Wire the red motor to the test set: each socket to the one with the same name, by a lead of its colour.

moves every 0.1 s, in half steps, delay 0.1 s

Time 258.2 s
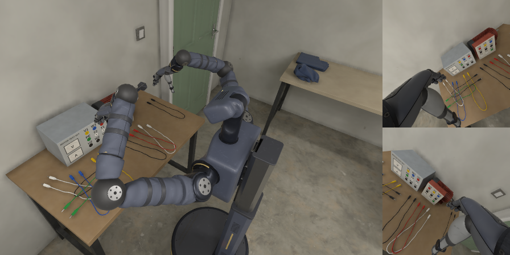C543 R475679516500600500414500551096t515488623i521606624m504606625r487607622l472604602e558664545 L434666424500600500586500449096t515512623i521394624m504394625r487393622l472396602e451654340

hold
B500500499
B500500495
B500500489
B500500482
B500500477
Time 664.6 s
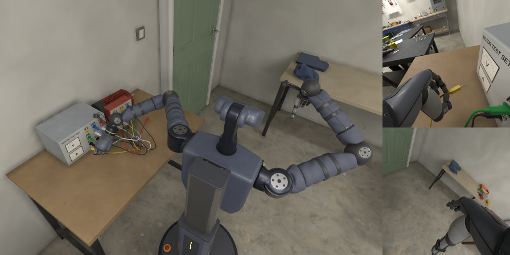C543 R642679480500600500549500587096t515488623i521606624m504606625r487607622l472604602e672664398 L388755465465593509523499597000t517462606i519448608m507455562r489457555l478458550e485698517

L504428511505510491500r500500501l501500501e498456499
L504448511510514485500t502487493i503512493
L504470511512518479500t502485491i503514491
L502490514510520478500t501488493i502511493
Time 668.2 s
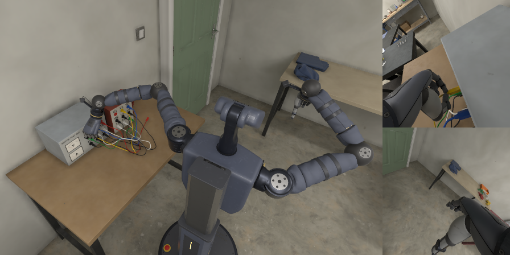C543 R643679480500600500549500587096t515488623i521606624m504606625r487607622l472604602e672664398 L378743483496597524541480589000t515461607i519448608m507455562r490457556l478458551e468684512

Li507526476
hold
hold
hold
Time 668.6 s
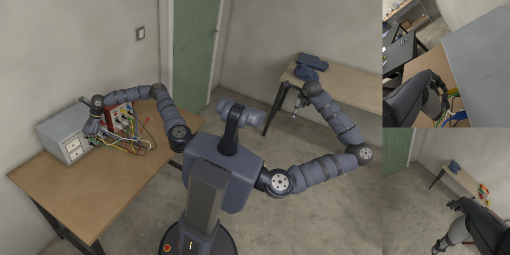C543 R643679480500600500549500587096t515488623i521606624m504606625r487607622l472604602e672664398 L377743484496597523540480589000t514460607i519447609m507455562r490457556l478458551e468684512

L497500503502504501500
L503502497500508500500t508477482i506523481m500500502r500500501l501501501
L503502497t505490492i502510492m500502506r500502504l501502504
Lt504504499i499495498m500501507r500502508l501502506
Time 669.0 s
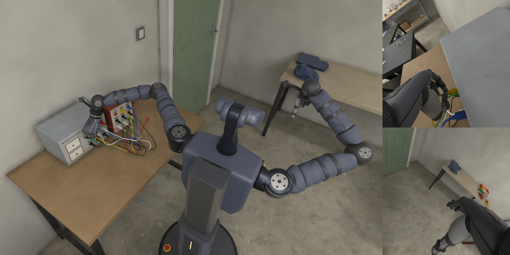C543 R642679480500600500549500587096t515488623i521606624m504606625r487607622l472604602e672664398 L377744484496597524542480588000t514460607i519447608m507455563r490457556l478458551e468683512

Lt504509501i499491499m500500507r500501504l500501504
L501498498t503509502i498490500m500500506r500500502
Lt501506500m500501504r500500502l500500502
Lt500501499i499499500m500501503
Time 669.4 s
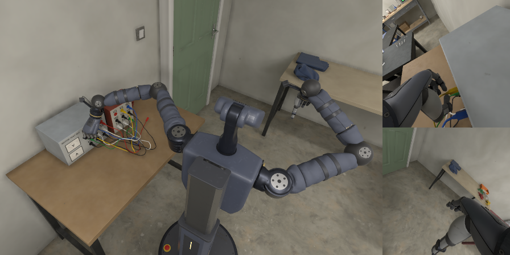C543 R643679480500600500549500587096t515488623i521606624m504606625r487607622l472604602e672664398 L377744483497597524543480588005t518467607i518439607m507456572r490459562l478460556e468683512

L503488497i500501500r500500502
L509472495502502501500r500500502l500500501
L532466489500506503500r500501501e532488511
L553468489500510503500r500501501l500501501e552484516
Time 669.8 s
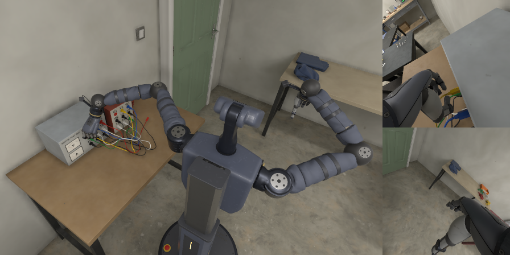C543 R642679480500600500549500587096t515488623i521606624m504606625r487607622l472604602e672664398 L379740482497597524544480587006t518469606i518438607m507457574r490459565l478460559e471681513

L571478514499520504500e576484520
L582488545498528506500
L584496565498532506500l501500500
L582498574499532507500
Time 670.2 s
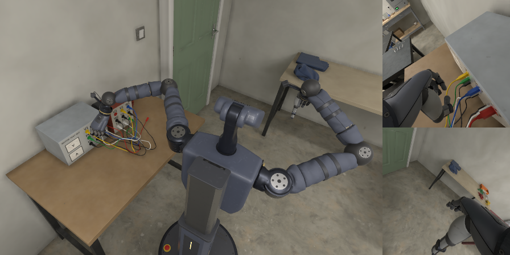C543 R642679480500600500549500587096t515488623i521606624m504606625r487607622l472604602e672664398 L392736486497597524556482581006t518468606i518438607m507457574r490460566l478461559e485679516

L579500574499532507500
L578500575499532507500
L575502579498532506500
L573502582499532507500
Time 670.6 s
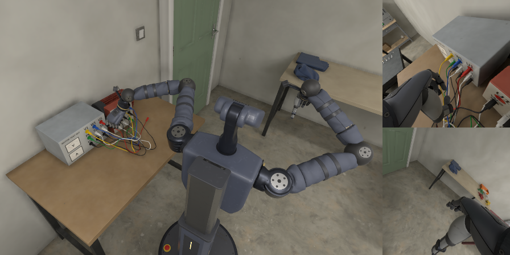C543 R642679480500600500549500587096t515488623i521606624m504606625r487607622l472604602e672664398 L409736502497597524575486565006t518468606i518438607m507457574r490460566l479461559e509677517

L569506584501532506500
L565506585501530506500
L564506587499528507500
L564506590499528507500
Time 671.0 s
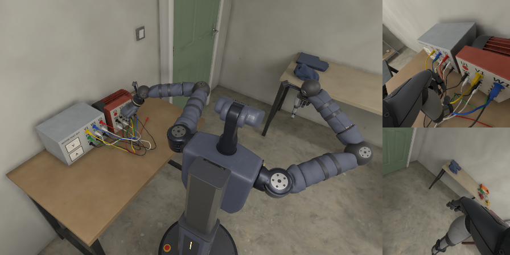C543 R642679480500600500549500587096t515488623i521606624m504606625r487607622l472604602e672664398 L424737519498597524588491546006t518468606i518438607m507457574r490460566l479461559e527679513

L564508590499530504500
L562508588499528504500e536480478
L561514587499528507500e526456477
L558520585501528506500e515454481
